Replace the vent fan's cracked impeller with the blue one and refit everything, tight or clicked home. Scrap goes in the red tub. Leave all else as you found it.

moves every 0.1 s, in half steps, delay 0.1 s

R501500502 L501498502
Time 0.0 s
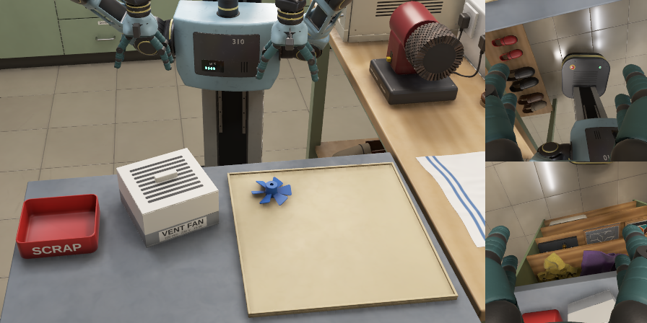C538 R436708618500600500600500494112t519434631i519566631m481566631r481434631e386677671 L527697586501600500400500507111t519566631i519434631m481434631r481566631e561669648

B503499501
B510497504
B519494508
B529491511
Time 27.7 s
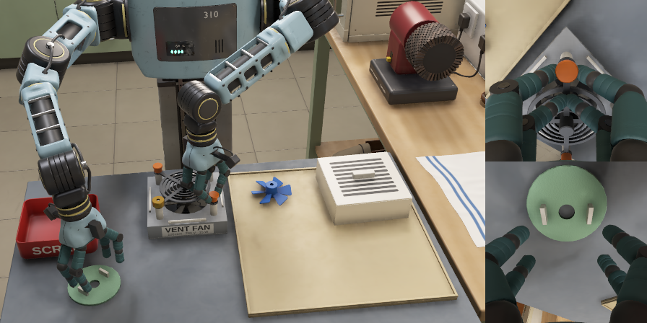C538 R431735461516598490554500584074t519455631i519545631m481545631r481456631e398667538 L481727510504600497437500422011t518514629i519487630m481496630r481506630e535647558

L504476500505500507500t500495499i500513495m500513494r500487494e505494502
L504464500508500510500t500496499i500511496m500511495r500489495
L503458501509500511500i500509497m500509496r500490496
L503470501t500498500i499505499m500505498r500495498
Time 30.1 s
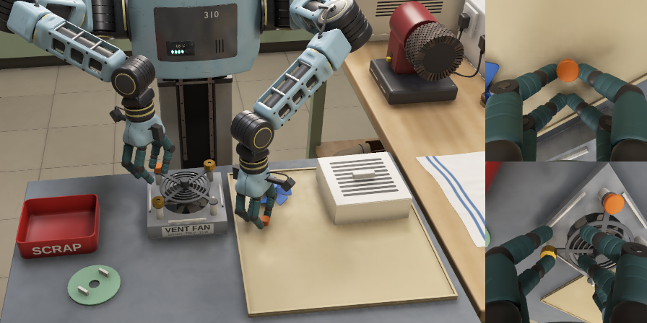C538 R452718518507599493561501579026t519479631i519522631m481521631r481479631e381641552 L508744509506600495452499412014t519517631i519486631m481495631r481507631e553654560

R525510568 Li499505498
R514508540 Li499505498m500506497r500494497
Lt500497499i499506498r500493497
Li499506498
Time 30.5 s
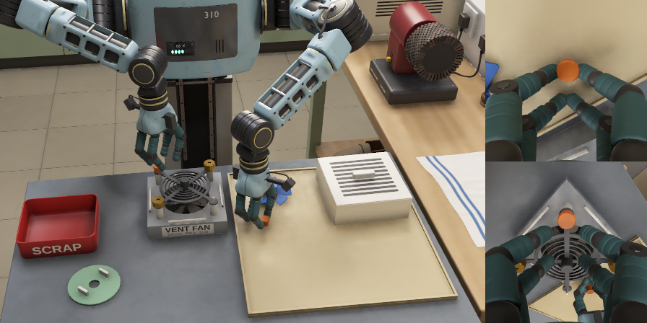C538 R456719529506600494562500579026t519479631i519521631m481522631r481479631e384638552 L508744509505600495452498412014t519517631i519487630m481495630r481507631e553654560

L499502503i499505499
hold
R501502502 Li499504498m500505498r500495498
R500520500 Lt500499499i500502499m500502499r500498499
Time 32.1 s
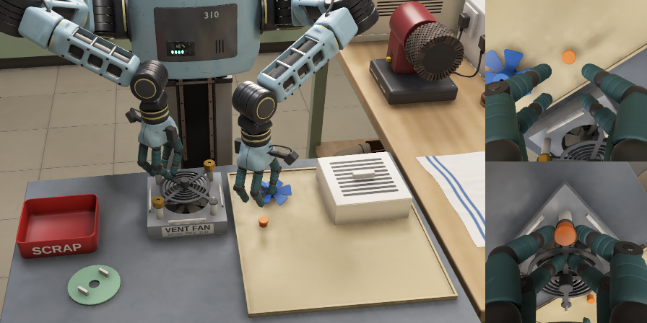C538 R456727529507600495562500579017t519483631i519516632m481507632r481493632e385641550 L510725510506600495449499414029t519523631i519477631m481476631r481524631e557647565

R501498502501500502500t500515494i500476489m500481488r500519488 L597448575505536502500e594482579
R503500501505500507500t500519491i500470484m500474483r500526483 L612474586508544503500e603500590
R503502501510500513500m500476484r500524484 L616488589508548503500e602516597
R501502502513500516500t500518492i500471484m500476484r500524484 L610498585508544503500e597540597
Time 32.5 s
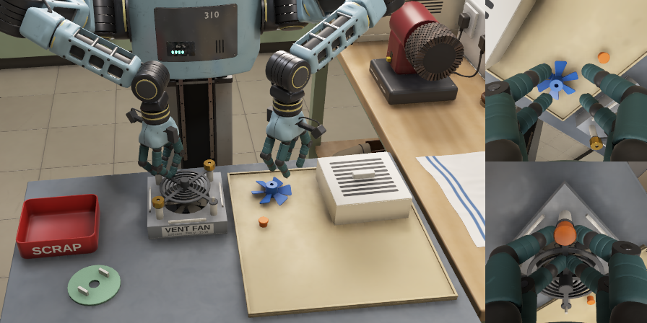C538 R457727529505600497562500579011t518485630i519513631m481505630r481495630e386641550 L526716523503600497432499427029t519523631i519477631m481476631r481524631e572643578

R501502502514500518500t500513495i500478489m500483490r500517490 L600500578505538502500e585556593
R499504503510500513500i500477489m500482490r500518490 L582500564505528502500e562550579
Rt500515494i500475487m500480488r500521488 L563500550504518500500
Rt500517493i500472485m500477486r500523486 L536500531504510499500
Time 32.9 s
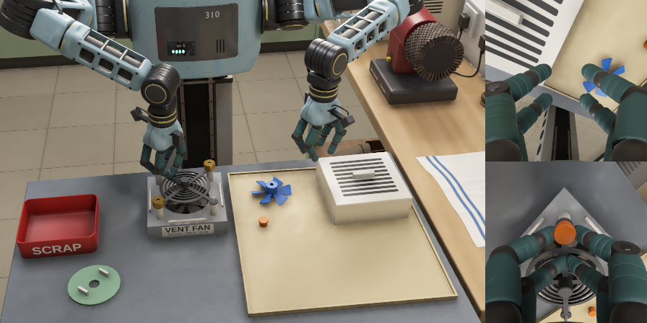C538 R457727529496600503562500579011t518485630i519512631m481505630r481495630e391641547 L543716536499600499418499443029t519523631i519477631m481476631r481524631e588650595

Rt500518492i500471484m500476485r500524485
hold
L498500501
hold
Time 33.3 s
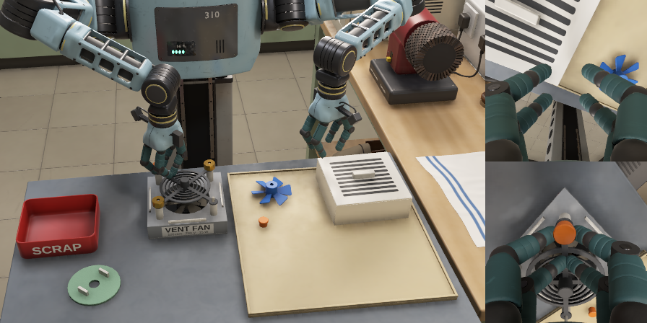C538 R457727529496600503562500579010t518485630i519512631m481505630r481495630e392642547 L546716538500600500416500446029t519523631i519477631m481476631r481524631e591653600

hold
hold
hold
L496498500
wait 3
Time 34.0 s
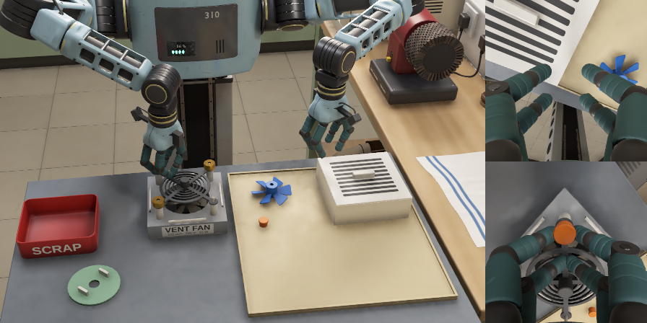C538 R457727529496600503562500579010t518485630i519512631m481505630r481495630e392642547 L546716538500600500416500446029t519523631i519477631m481476631r481524631e591653600

hold
R497502503499500498500t500509496i500485493m500487493r500513493
R497496503497500497500t500501500i500501500m500501500r500501500
R497486503496500495500t500501500i500499500m500499500r500501500e490488508
R496476501495500493500t500501500i500499500m500499500r500501500
R497464503492500490500
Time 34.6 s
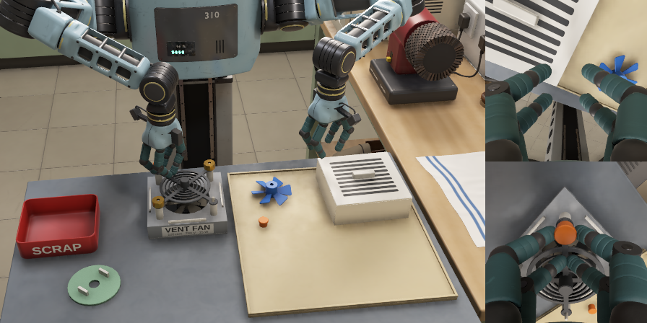C538 R457726529498600501562500579015t518484631i519515632m481507630r481493630e391641548 L546716538500600500416500446029t519523631i519477631m481476631r481524631e591653600

R497460503491500489500
R497470503i500496499
hold
R498496501t500502499i500495498
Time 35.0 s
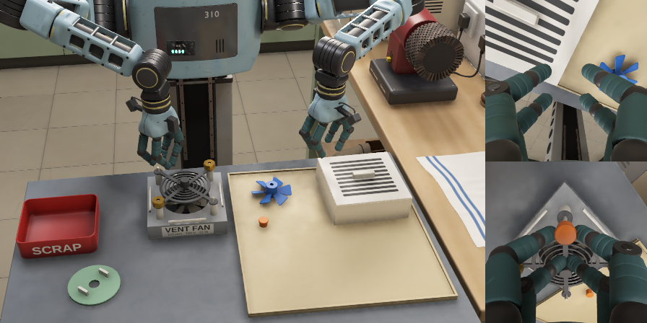C538 R457720529504600497562500579015t518484631i519515632m481507631r481493631e386638551 L546716538500600500416500446029t519523631i519477631m481476631r481524631e591652600

hold
Rt500503499i500495498
Ri500495498
Ri500494498
R497500503t500504499
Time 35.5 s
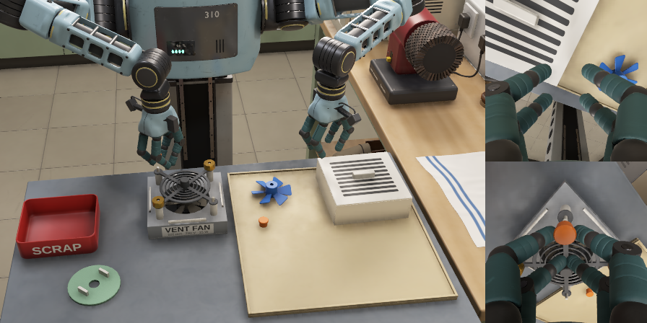C538 R457720529504600497562500579014t518484631i519514631m481507631r481493631e386638551 L546716538500600500416500446029t519523631i519477631m481476631r481524631e591652599

hold
Ri500493498
Rt500504499
hold
Rt500505498
Ri500492497
R482498503500492500500 L488494503500510500500t499502500i500497500m500498500r500502500
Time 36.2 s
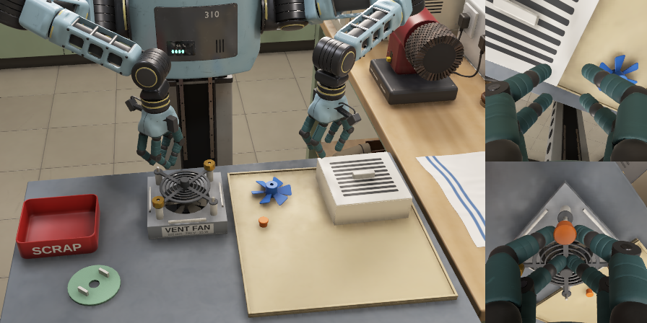C538 R456720529504600497562500579013t518484631i519514632m481507631r481493631e386638551 L546716538500600500416500446029t519523631i519477631m481476631r481524631e591652599

R455500507500476500500 L468484506500528500500
R423500512500452500500i500491497 L447482508500554500500
R399500517501428502500t500505499 L428486509500582500500
R385500520503410501500e392560554 L421492508500604500500
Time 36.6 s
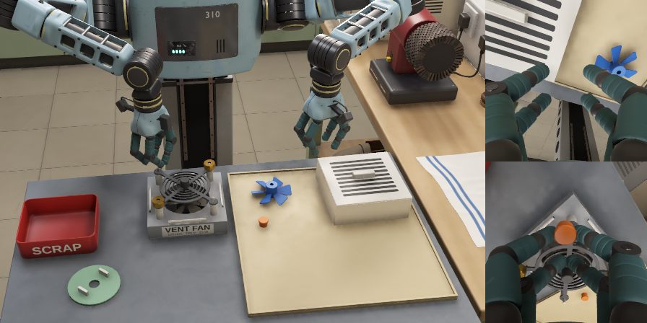C538 R451720530504600498551500586013t518485630i519514632m481507631r481493631e379640554 L542714538500600500409500458034t518525631i519475631m481475631r481525631e590651598

R382500524503398501500i500490497 L426496504500614500500
R384508523503392501500t500506498e403582569 L434500501500616500500e472488457
R387522524503390501500i500490496e416584575 L439500499499616503500e471490460
R397548522503392501500e431588571 L442500495499616503500e471492460
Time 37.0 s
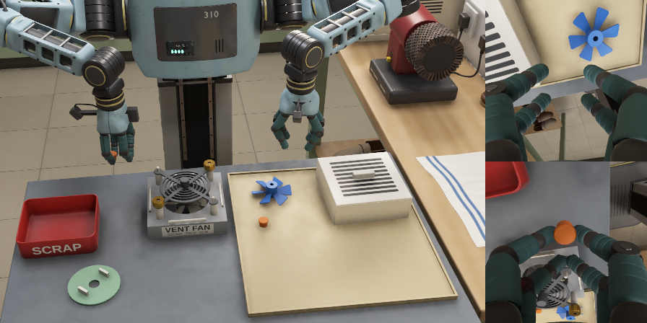C538 R430720533505600501496499600013t518484631i519513632m481507631r481493631e360652565 L529713539501600500403501523034t518525631i519474631m481475631r481525631e585649590

R409578521504394499500e451580561 L443498493501616502500e470498458
R431596517502410499500i500490496e470562542 L442500489500616500500e467500455
R455600512502434499500e485544521 L439500488500616500500e462502453
R477586507500462500500t500507498i500489496 L436500487499616503500e460502454
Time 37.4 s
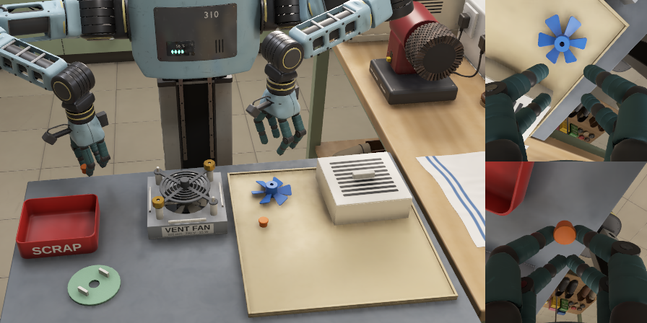C538 R414732537504600506437498578012t518485631i519513632m481507631r481493631e350666577 L519713537501600500441500581034t518525631i519474631m481475631r481525631e579648583

R491566506500482500500t500507497 L432500486501616502500
R499542503i500489495 L428500486499616503500
R501520502 L419500487498618501500
L410502486498616501500e433508447
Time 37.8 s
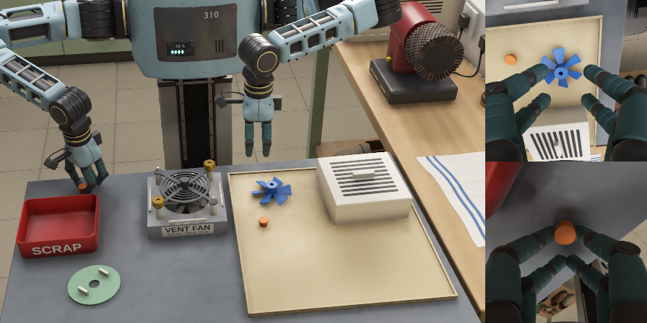C538 R411745537503600507425498566012t518485630i519513632m481507631r481493631e350669576 L507714535500600500508500600034t518525631i519474631m481475631r481525631e571648574

L399506489500614500500e421512443
Ri500488496 L404516491500600500500e424514451
L423528496499576503500e439520462
L454530497499546503500
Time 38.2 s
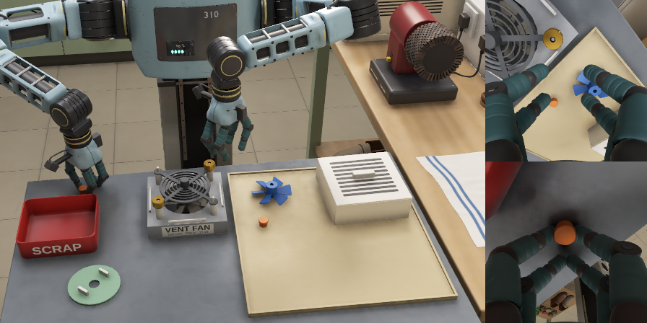C538 R411746537503600507425498566012t518485630i519513631m481507631r481493631e350669576 L490715532501600501569499572034t518525631i519474631m481474631r481525631e558650564

Rt500507498 L478522500499522503500
R501502502t500508498
hold
Ri500488496
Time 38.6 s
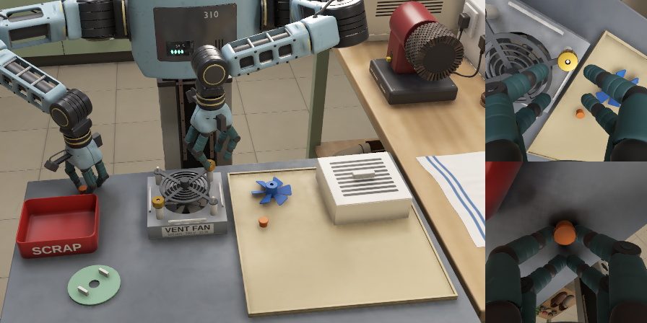C538 R411746537503600507425498566012t518485630i519513631m481507631r481493631e350669576 L484719532500600500583500556034t518525631i519474631m481474631r481525631e553653561

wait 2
Ri500487495
L503498501
L504498500
hold
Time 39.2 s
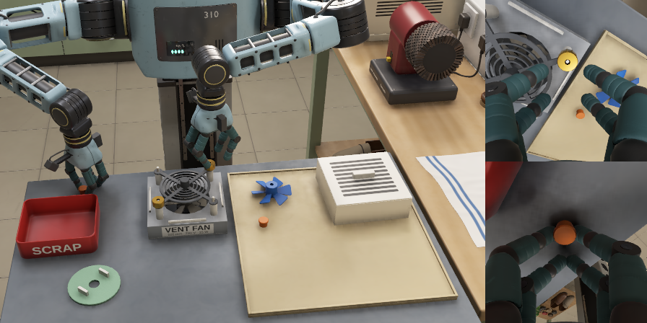C538 R411746537503600507425498566012t518485630i519513631m481507631r481493631e350669576 L484719532500600500583500556034t518525631i519474631m481474631r481525631e554653561

Rt501508497
L501500502
Rt500509497i500486495
hold
